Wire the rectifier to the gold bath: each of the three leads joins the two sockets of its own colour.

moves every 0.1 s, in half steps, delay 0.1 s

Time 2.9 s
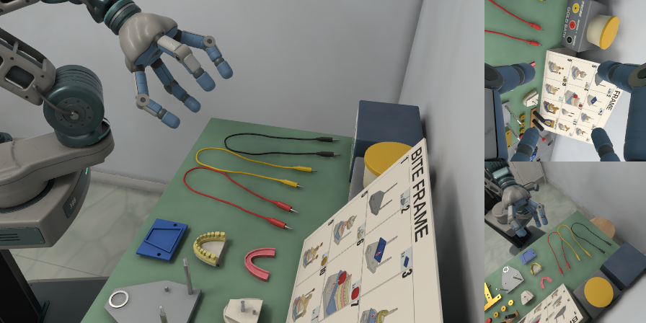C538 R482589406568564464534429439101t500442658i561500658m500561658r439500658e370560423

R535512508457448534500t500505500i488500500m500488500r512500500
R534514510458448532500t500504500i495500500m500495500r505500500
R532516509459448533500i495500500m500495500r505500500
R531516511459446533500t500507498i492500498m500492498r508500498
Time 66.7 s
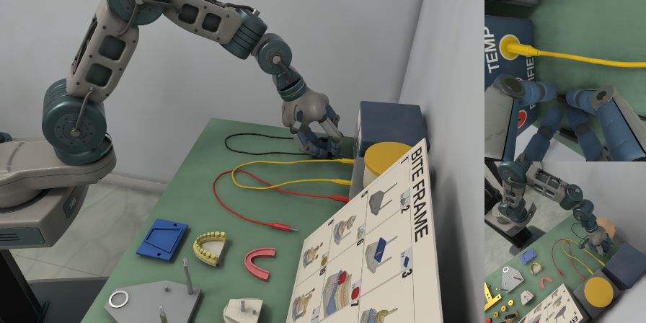C538 R547647447550587495448535578025t500471658i515500660m500515660r482500658e455554435

Ri489500495m500488494
hold
Ri500500498m500499498
Ri504500500m500501499
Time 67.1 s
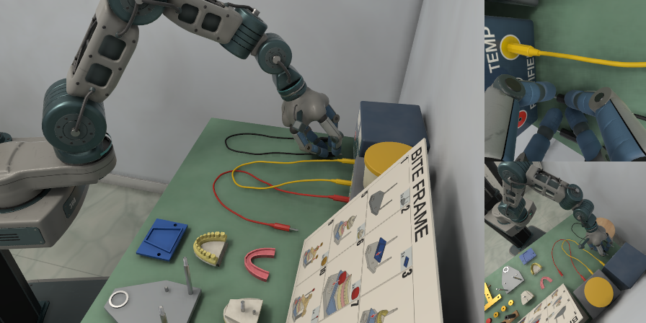C538 R547647447550587495448535578023t500471658i512500660m500513660r482500658e455554435

R503496499i506500500m500502499
R502488501i504500499m500500498
R499476502498504499500i501500498m500498497
R497468501498508499500i496500498m500497499
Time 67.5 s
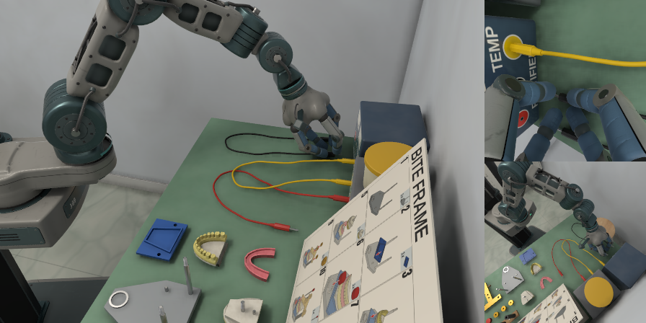C538 R547646447550587494448535578024t500471658i517500659m500514658r482500658e455554434

R495464497498508499500i495500499
R496474495500506500500
hold
hold
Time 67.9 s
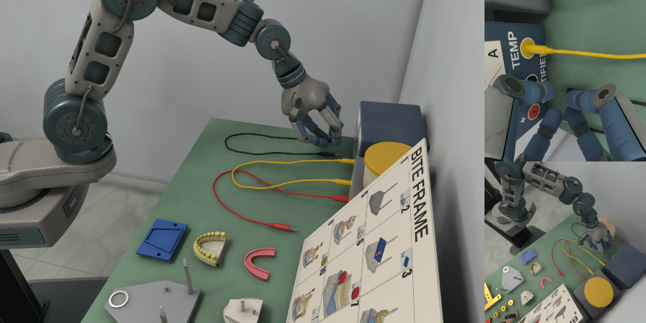C538 R546640447550586491452536580022t500471658i513500657m500512657r482500658e452552435

R504506500500498500500t500503500i504500500m500505500r498500500
R507512500500496500500t500506500i507500500m500508500
R509520501500494500500
R509526501500494500500t500506500
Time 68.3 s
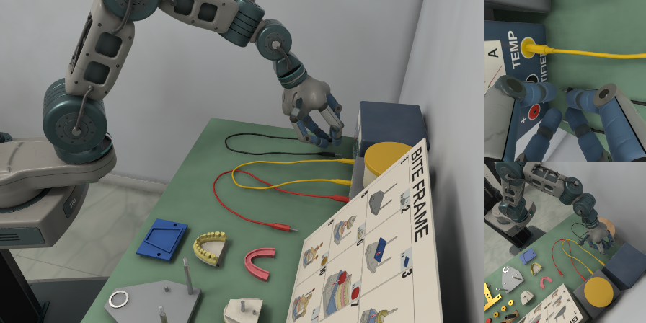C538 R547641447550586492451536579022t500474658i515500657m500515657r481500658e453553435

R506526502t500502499i498500499m500499499r503500499
R502524501500498500500t500503500i501500500m500501500r501500500
R500520500r500500499
R500514500r499500500
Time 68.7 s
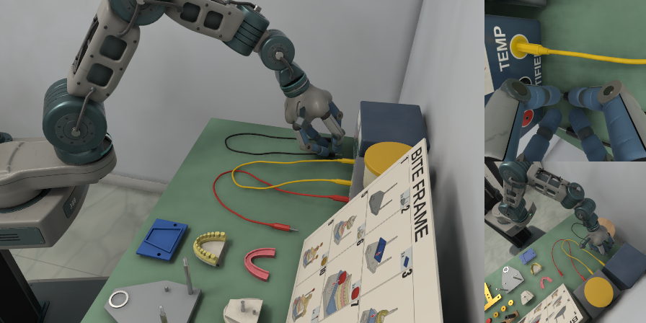C538 R548646447550586493449536578021t500479657i518500657m500519657r481500657e455555435

hold
hold
hold
Rt500491500i493500500m500493500r501500500
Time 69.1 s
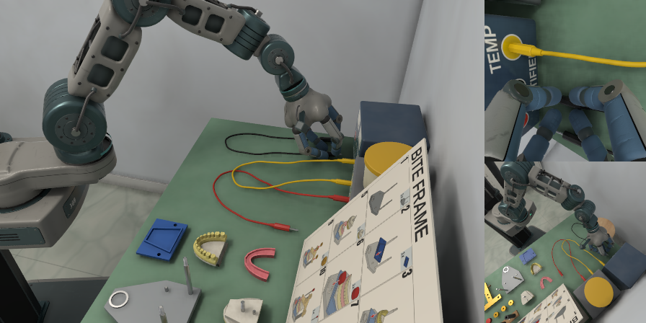C538 R548648447550586493448536578021t500480658i520500658m500520657r481500657e456555435

hold
hold
Ri493500500m500493500
hold
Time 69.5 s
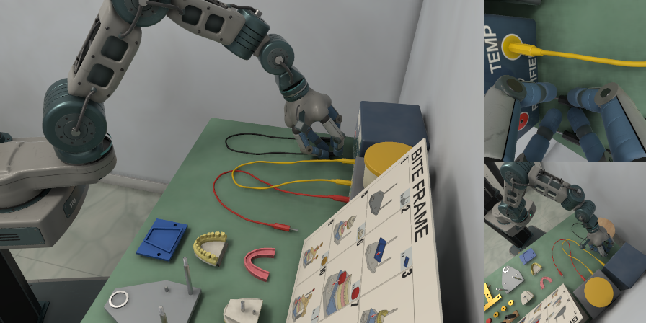C538 R548648447550586493448536578026t500472658i517500659m500517659r481500657e456555435

Ri492500499m500493499
Ri489500497m500490497
Ri485500493m500486494
Ri487500494m500485493
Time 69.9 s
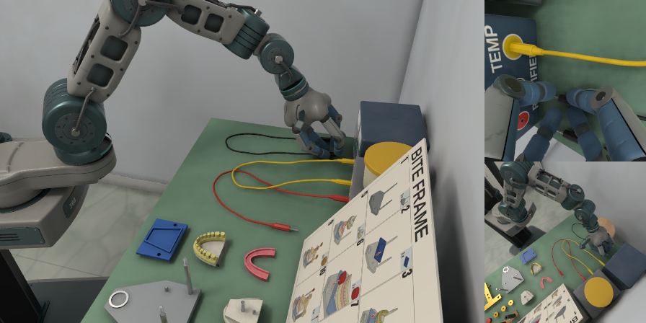C538 R548647447550586493449536578025t500471658i515500661m500516660r481500657e456555435

hold
hold
R501496498
R500488500
R500478500500504500500
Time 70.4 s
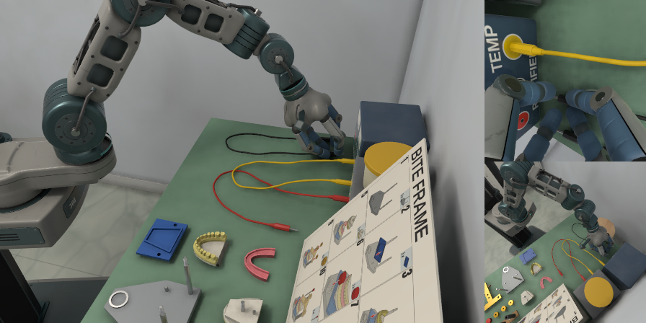C538 R548647447550586494448536578022t500471658i513500660m500513659r481500657e456555435

R499466502500506500500i501500499m500499498
R493460496500508500500i503500499m500501498
R486460489500508500500i505500500m500503499
R482472484500506500500i504500499m500501498
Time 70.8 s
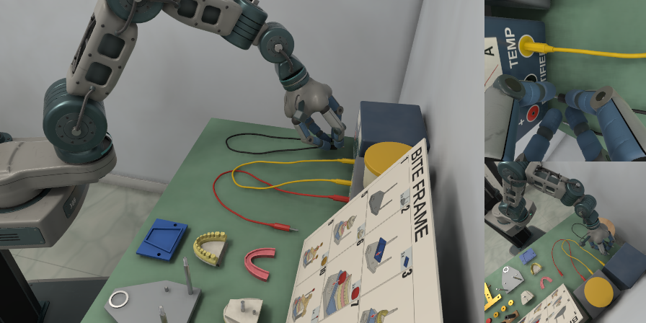C538 R548641447550586492451536580023t500471658i514500659m500513658r481500657e453553435

R484490485500504500500i498500499m500499500
R490500489i495500499
Ri495500499
Rm500498500
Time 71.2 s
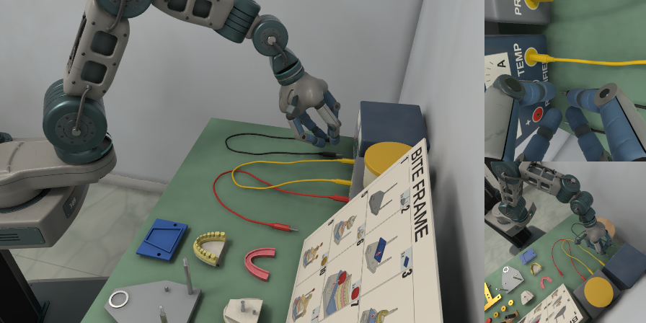C538 R545637444550586490454536581023t500471658i515500658m500513657r481500657e450551434

Rt500503500i504500500m500504500r499500501
R507506504500498500500t500506500i507500500m500507500
R514514511500496500500
R517524514500494500500t500506500
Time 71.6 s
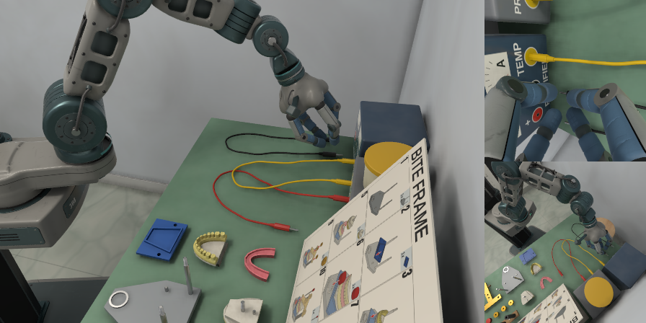C538 R546638444550586491453536581022t500475658i517500658m500516658r481500658e450551434

R517532514500492500500
R512532508500492500500
R505530503
R500524500500498500500
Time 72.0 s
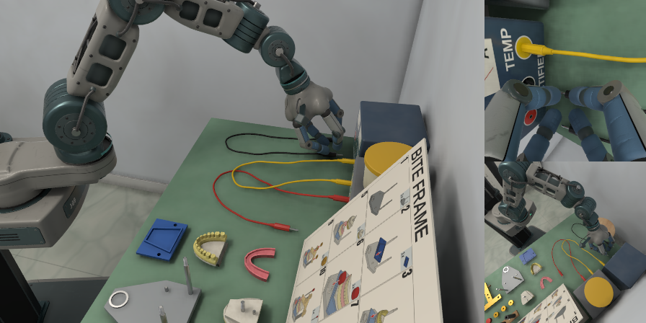C538 R549645447550586493449536578021t500480658i520500658m500519658r480500658e455554435

R500516500
R500510500
hold
hold
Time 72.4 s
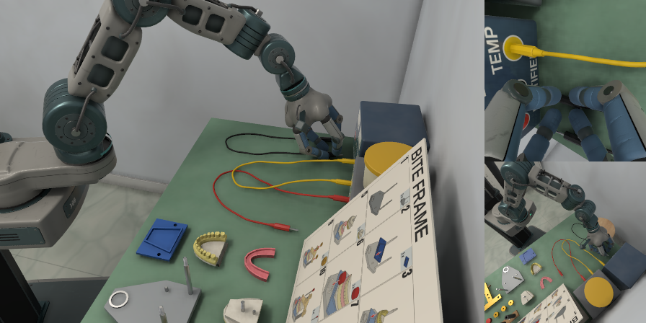C538 R549648447550586493449536578021t500480658i520500658m500519658r480500658e456555435

hold
Rt500492500i493500500m500493500r502500500
hold
Rm500493500
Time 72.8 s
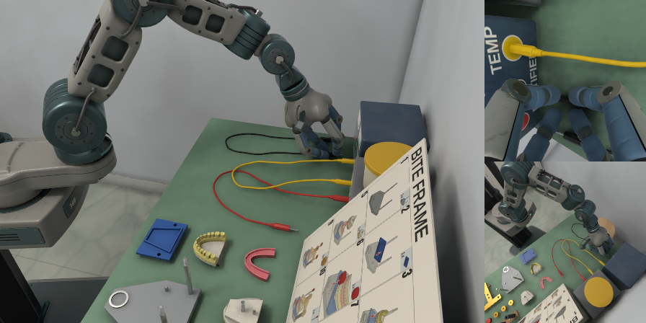C538 R549648447550586493449536578022t500476658i518500658m500518658r481500658e456555435

Ri493500499m500493499
Ri491500498m500492499
Ri489500497m500490498
Ri486500494m500487495
Ri485500493m500486493
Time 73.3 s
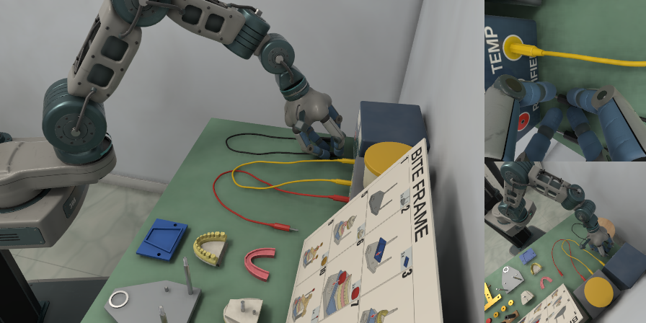C538 R549647447550586493449536578025t500472658i516500660m500516661r482500658e456555435

Ri486500493m500488494
hold
hold
hold
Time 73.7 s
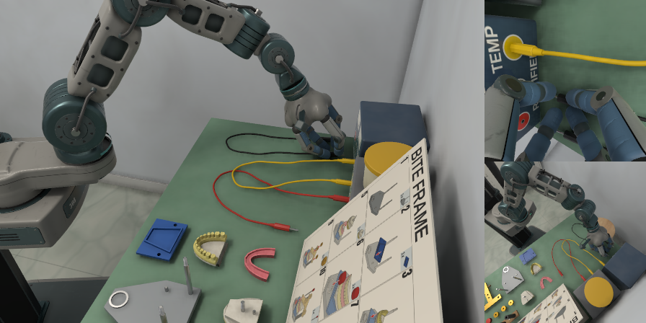C538 R549647447550586493449536578023t500472658i515500660m500514660r482500658e456555435

R501500498
hold
hold
hold
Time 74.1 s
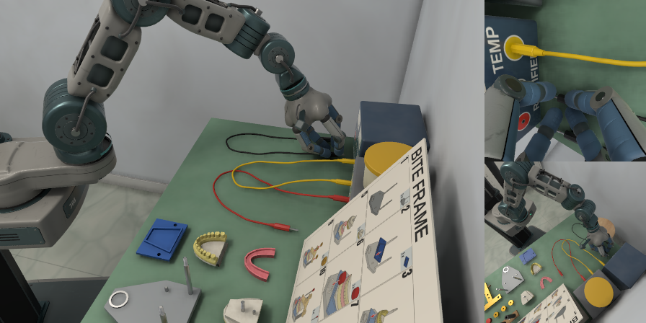C538 R549647447550586493449536578022t500472658i513500659m500513659r482500658e456555435

R500500500
R500498500
hold
R500496500
hold
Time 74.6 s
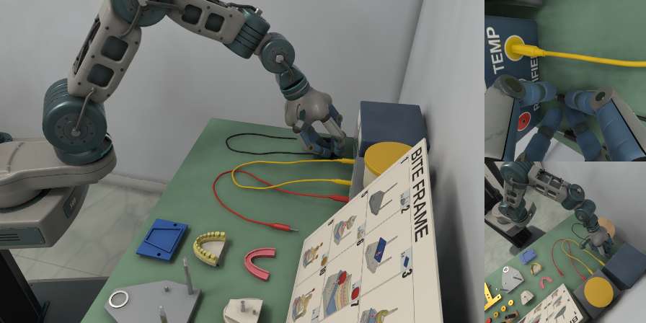C538 R549647447550586493449536578022t500472658i513500659m500513659r482500658e456555435

hold
hold
R500492500
R500484500
R500474500500502500500
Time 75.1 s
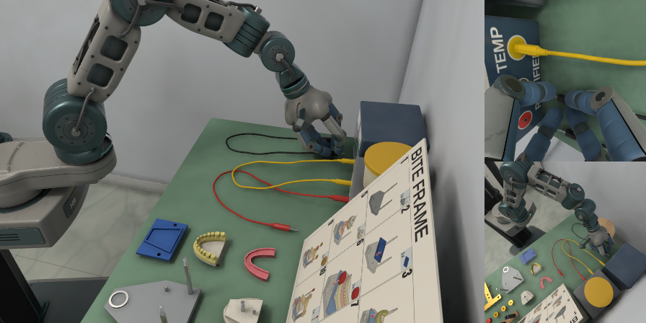C538 R549646447550586493449536578022t500472658i513500659m500513659r482500658e456555435

R499468502500506500500
R491464496500508500500
R485462490501506498500
R481474485501506498500
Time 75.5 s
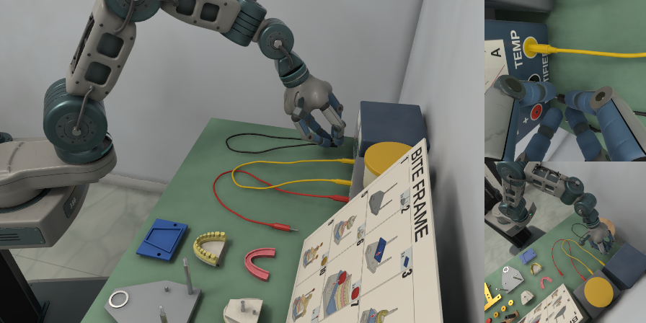C538 R547639446550586491452536580022t500472658i513500659m500513659r482500658e453553435

R481490485
R488500492499502502500
hold
hold
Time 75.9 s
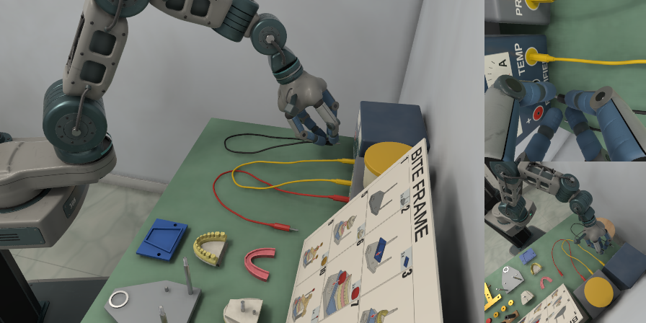C538 R544637444550586490454536581022t500472658i513500659m500513659r482500658e449550434

R514504497498502499500
R525510495
R532512495
R530508493501502498500
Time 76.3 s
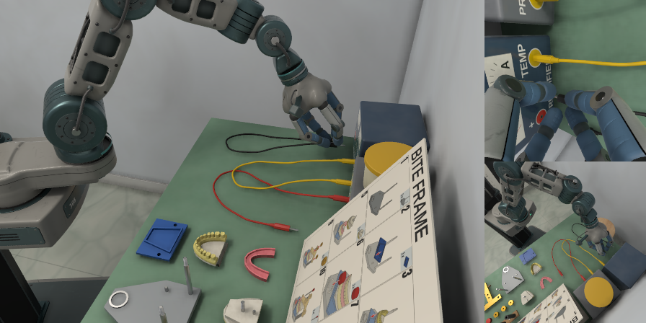C538 R548638444550586489455536582022t500472658i513500659m500513659r482500658e451552434

R526504493
R523502494
R519500496
R516498498
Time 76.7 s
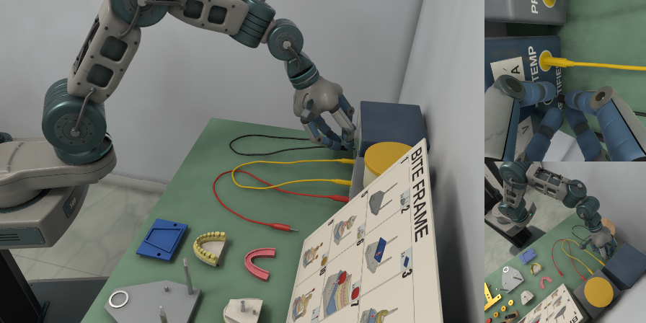C538 R553639442550586489456536582022t500472658i513500659m500513659r482500658e456555435

hold
hold
hold
Ri507500500m500507500
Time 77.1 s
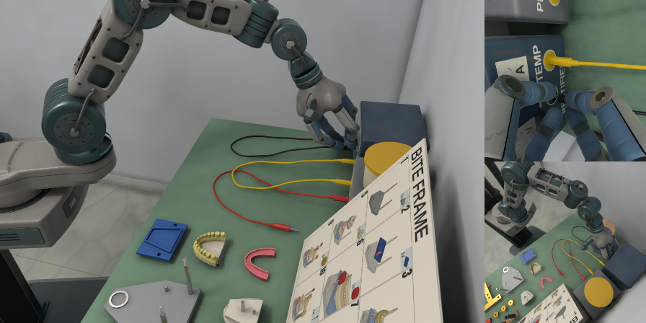C538 R554639442550586489456536582022t500472658i513500659m500513660r482500658e457556435

hold
hold
R500500500i507500500m500507500
R500500500i507500500m500507500
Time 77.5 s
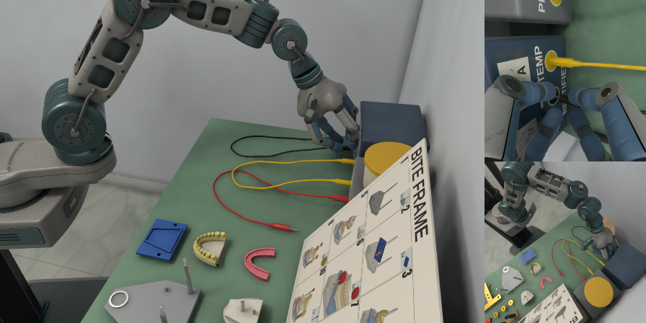C538 R555639442550586489456536582029t500472658i519500659m500519659r482500658e457556435

Ri507500499m500507499
Ri507500499m500507499
Ri507500499m500507499
Rm500504499
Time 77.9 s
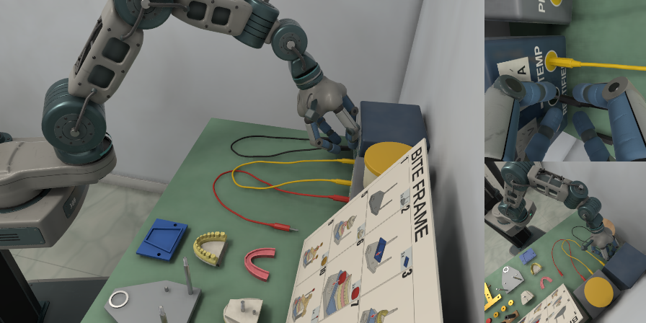C538 R555639442550586489456536582036t500472658i526500658m500527658r482500658e457556435

hold
hold
hold
R488504504495498485500
R475510505492498468500
